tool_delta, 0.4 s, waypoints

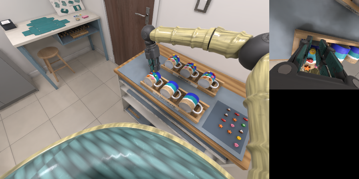R 143 522 582, 27 93 -26, 66 -38 -65, 21. Base. Camera 1438, 0 80 61, 100 0 0

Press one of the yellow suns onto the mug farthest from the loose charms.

R500500486500500500479 B500500500
